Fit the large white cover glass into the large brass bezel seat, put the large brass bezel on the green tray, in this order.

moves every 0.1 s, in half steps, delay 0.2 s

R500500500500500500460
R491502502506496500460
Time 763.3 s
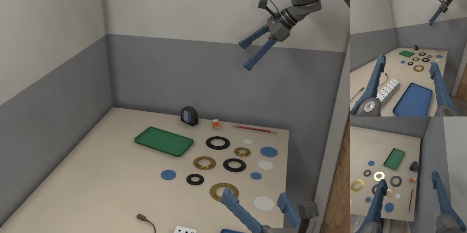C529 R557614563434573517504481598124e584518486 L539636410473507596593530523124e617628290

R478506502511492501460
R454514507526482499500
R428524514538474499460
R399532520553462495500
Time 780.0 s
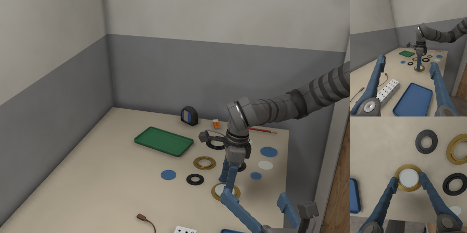C529 R535688479488599501503500600061e600647535 L539636410473507596593529523124e617628290

R497506500499500474500
R497510500499500480500
hold
R500506500
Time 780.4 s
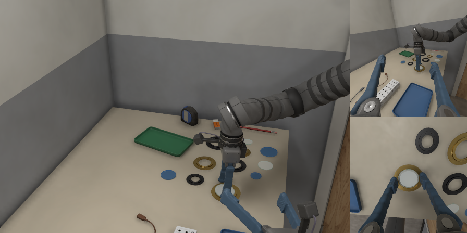C529 R535690479499600500503500600061e595644534 L539636410473507596593529523124e617628290

hold
hold
hold
R500500500500500500491
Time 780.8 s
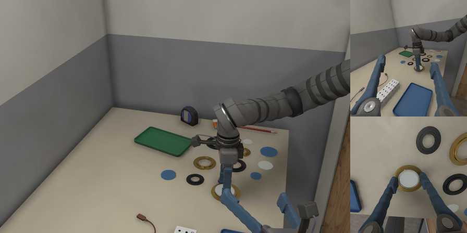C529 R535690479500600500503500600061e595644534 L539636410473507596593529523124e617628290

hold
hold
hold
hold
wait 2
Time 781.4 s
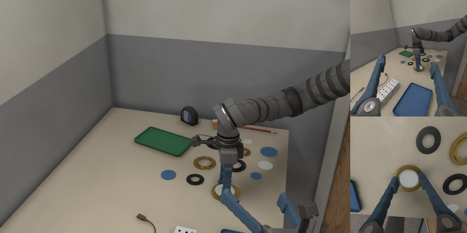C529 R535690479500600500503500600055e595644534 L539636410473507596593529523124e617628290

hold
R503500500
hold
R506500500
R504500499
R504500499
R504500499
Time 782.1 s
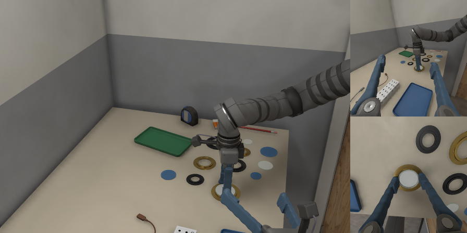C529 R536690479500600500503500600055e596644534 L539636410473507596593529523124e617628290

hold
hold
hold
R500500500500500500506
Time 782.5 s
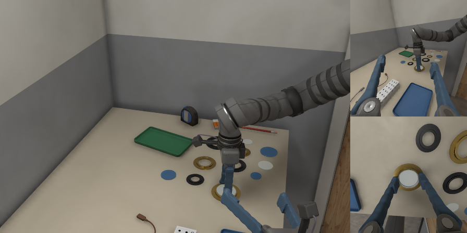C529 R536690479500600500503500600055e596644534 L539636410473507596593529523124e617628290

hold
hold
hold
hold
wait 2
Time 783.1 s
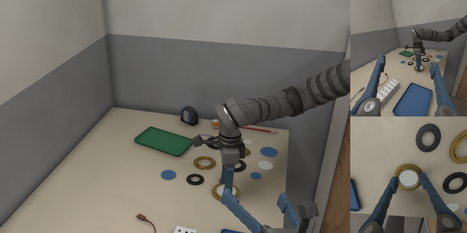C529 R536690479500600500503500600061e596644534 L539636410473507596593529523124e617628290

R500494500
R500490500
R500490500
hold
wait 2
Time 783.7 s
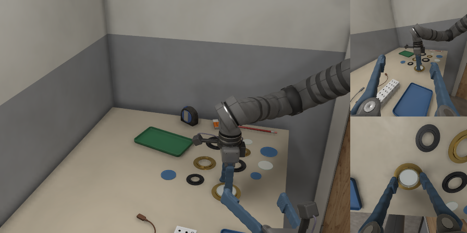C529 R536689479500600500503500600061e595643535 L539636410473507596593529523124e617628290

R500498500500500500476
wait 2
R500502500e503506495
R500506500
R500510500
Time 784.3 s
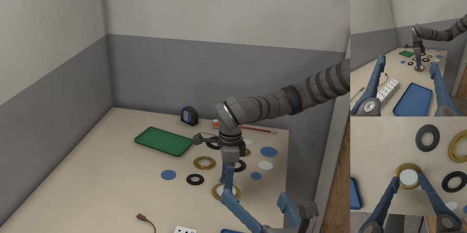C529 R536688479500600500503500600037e595643535 L539636410473507596593529523124e617628290

R500512500
R500512500
hold
R500508500
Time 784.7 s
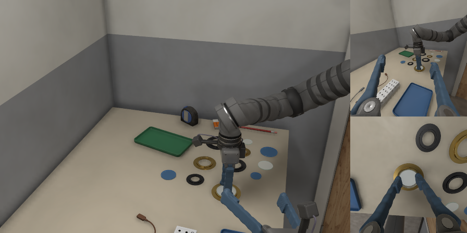C529 R536690479500600500503500600037e596644534 L539636410473507596593529523124e617628290

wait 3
R500498500
R500490500
R500488500
hold
hold
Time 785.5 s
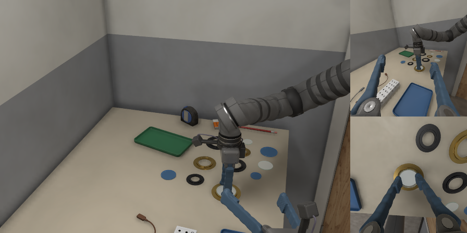C529 R536689479500600500503500600037e595643534 L539636410473507596593529523124e617628290

hold
R500500500500500500536
hold
hold
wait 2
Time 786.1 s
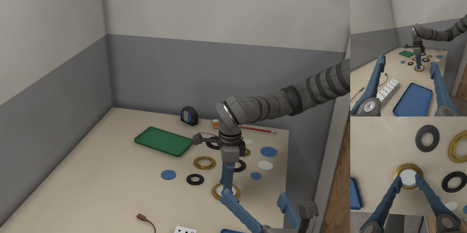C529 R536688479500600500503500600038e595643535 L539636410473507596593529523124e617628290

hold
hold
R500500500501500504500
R497500500501500510500
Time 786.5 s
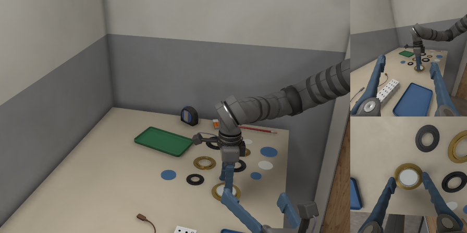C529 R536688479500600500503500600073e595643535 L539636410473507596593529523124e617628290

R494502500501500520500
R490504501501500526500e541534499
R493506501499500524500e541534497
R496510501501500517500
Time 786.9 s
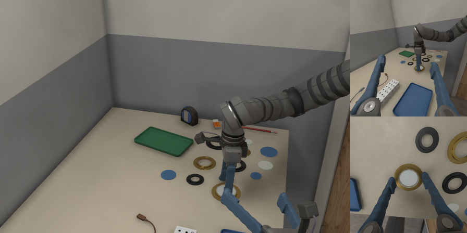C529 R535689479489599500503500600073e599646535 L539636410473507596593529523124e617628290

R497514500
R497516500501500504500
R499512498
hold
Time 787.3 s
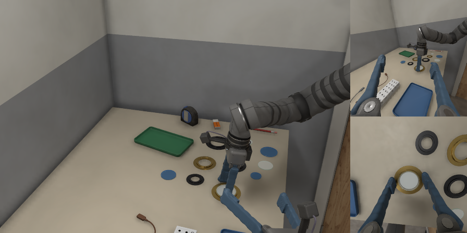C529 R535691479484599501503500600073e603649534 L539636410473507596593529523124e617628290

hold
hold
R501506502499500498490
R501506502499500498490
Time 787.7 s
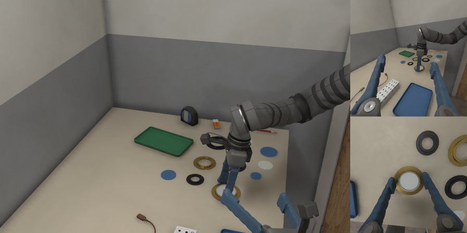C529 R535691479483599501503500600074e603650534 L539636410473507596593529523124e617628290

R501504502499500498490
hold
hold
R501506502498500501490
R501504502
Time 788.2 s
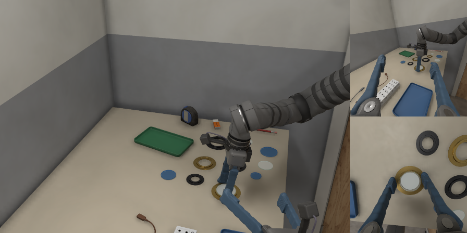C529 R535691479484599501503499600070e603649534 L539636410473507596593529523124e617628290

R501500502
R501496502
R500492500
R500492500
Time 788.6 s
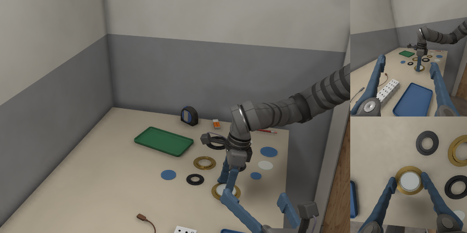C529 R535691479483599501503499600069e603650534 L539636410473507596593529523124e617628290

hold
R500496500
hold
hold
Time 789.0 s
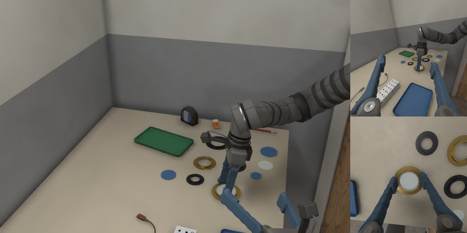C529 R535690479483599500503500600063e603649535 L539636410473507596593529523124e617628290

hold
R500504500500500500510
R500506500
hold
hold
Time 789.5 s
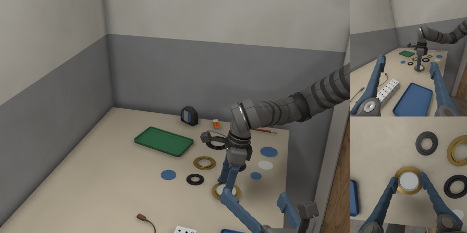C529 R535690479483599500503500600062e603649535 L539636410473507596593529523124e617628290

R500496500
R500488500
hold
R500492500
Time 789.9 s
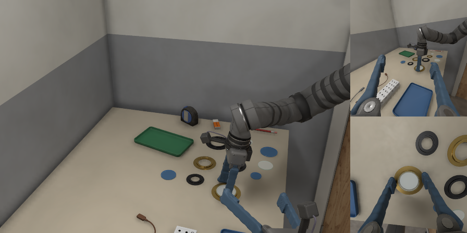C529 R535690479483599500503500600073e603649535 L539636410473507596593529523124e617628290

hold
hold
hold
hold
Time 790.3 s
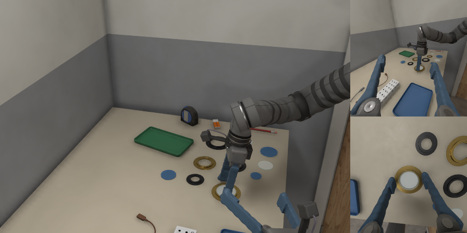C529 R535688479483599500503500600073e602648535 L539636410473507596593529523124e617628290

hold
R500502500500494500500
R500504500500488500500
R500508500500486500500
R499510498500486500500
R499514498500490500500
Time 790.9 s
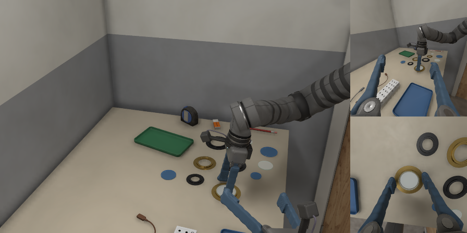C529 R535689479483599500498500600073e603649535 L539636410473507596593529523124e617628290

R500514497e508512491
R502512499
hold
hold
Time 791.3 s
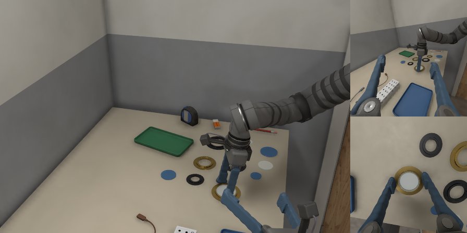C529 R535691479483599499493500600073e604650534 L539636410473507596593529523124e617628290

hold
R502506499502500499490
R502506499502500499490
R502504499502500499490
hold
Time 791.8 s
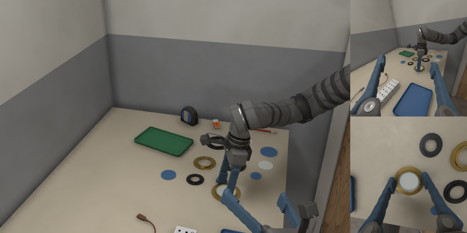C529 R534691479483599498493500600073e604650534 L539636410473507596593529523124e617628290

R501506502503500500490
hold
R500506500500500500500
hold
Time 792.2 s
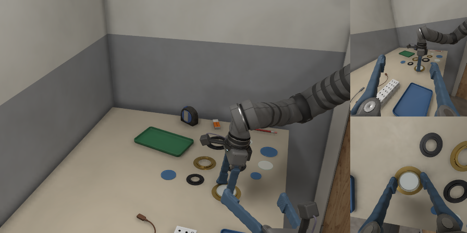C529 R535691478483599499493500600065e604650534 L539636410473507596593529523124e617628290

hold
R501506502500500500505
R501504502
R501500502
R500498500
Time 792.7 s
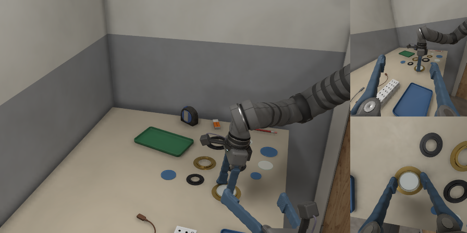C529 R535691478483599499493500600065e604650534 L539636410473507596593529523124e617628290

R500494500
R500492500
R500492500
hold
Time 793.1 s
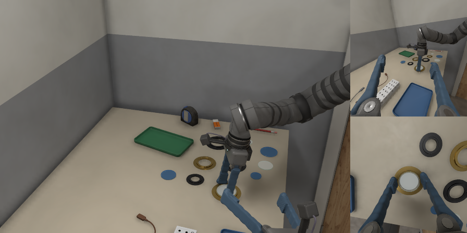C529 R535690479483599499493500600065e604650534 L539636410473507596593529523124e617628290

hold
hold
R500492500
R498486501
R493478511
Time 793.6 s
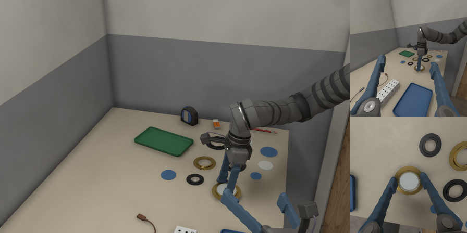C529 R535689479483599499493500600065e603649535 L539636410473507596593529523124e617628290

R485474523
R472478542500502500500
R462484558500504500500
R454492573501508502500e503490516
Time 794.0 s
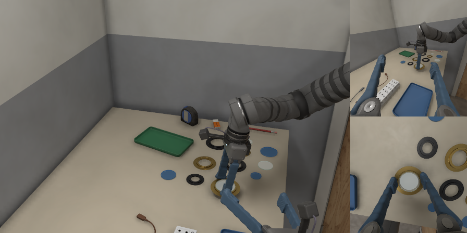C529 R533686482483599499494500600065e602647537 L539636410473507596593529523124e617628290

R446494585501512504500
R441496594501516504500
R437498600501516504500
R436496601501516504500
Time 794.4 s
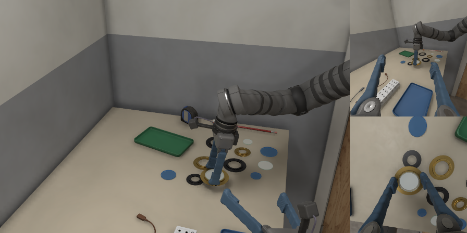C529 R524685495482598500499500600065e602644540 L539636410473507596593529523124e617628290

R436496598501516504500e494488508
R437496600502516506500
R437498600502516506500
R436496601502518506500
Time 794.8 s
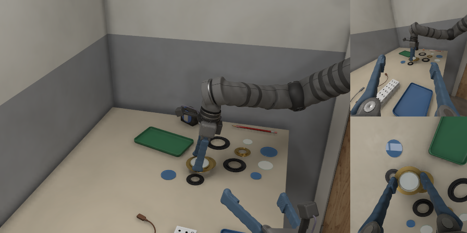C529 R512684513481598502510500600065e600642541 L539636410473507596593529523124e617628290

R437496600501518504500
R439496595500516506500
R442496590502514506500
R446496582502514506500
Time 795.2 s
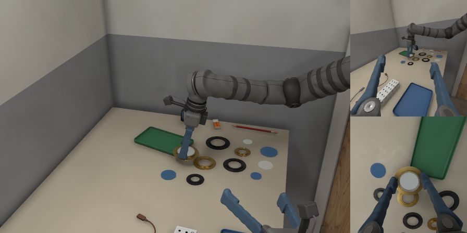C529 R503684528479598504518500598065e596638542 L539636410473507596593529523124e617628290

R451498575501512504500
R457498564501510504500
R464500556
R472502544
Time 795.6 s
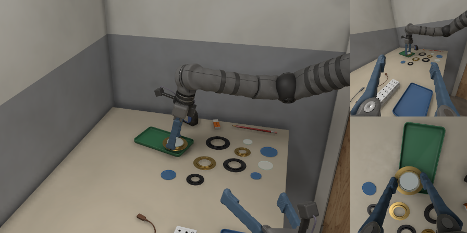C529 R494684541478597505525500597065e591633541 L539636410473507596593529523124e617628290

R477502535
R485506523
R490508513
hold
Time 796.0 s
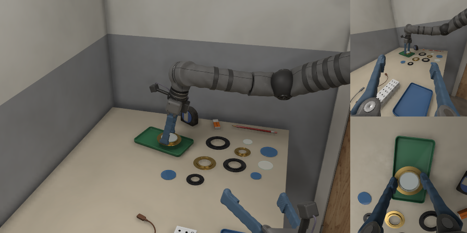C529 R490684547477597506526500596065e588630540 L539636410473507596593529523124e617628290

hold
hold
hold
R500506500
R500514500
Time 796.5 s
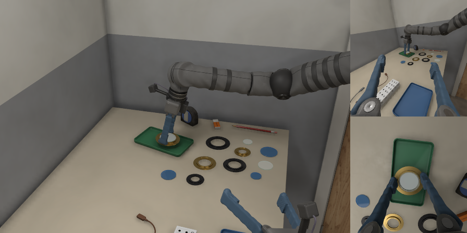C529 R490685548477597506527500596065e588630540 L539636410473507596593529523124e617628290

R500520500
R500522500
R500520500
R500516500
